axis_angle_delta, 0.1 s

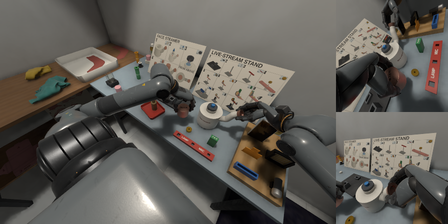R 559 34 962, -15 67 -73, 98 22 0, 26, tips 17 23 123, 25 65 125, 6 66 125, -14 61 121. L 446 256 921, 1 1 -100, -81 58 0, 51, tips 17 -12 124, 27 -81 125, 6 -79 125, -14 -42 56. Base. Head 42 50. Camera 108 52 1357, 48 43 -76, 67 -74 0

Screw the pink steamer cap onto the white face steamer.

right position: 0.0 0.0 0.1; rotation: -0.42 0.58 0.70 0.1; gripper: 1.1; thumb: 0.3 1.6 -0.3; index: -0.1 -1.4 -0.4; middle: -0.1 -0.5 -0.2; ring: 0.0 0.0 0.0
left position: 0.6 -0.7 1.6; rotation: -0.03 -0.01 1.00 9.3; gripper: 3.6; thumb: 0.3 -3.1 -0.6; index: -0.1 1.6 -0.2; middle: 0.0 1.6 -0.4; ring: 0.0 0.0 0.0
base: 0.0 0.0 0.0
head: -0.2 -0.1
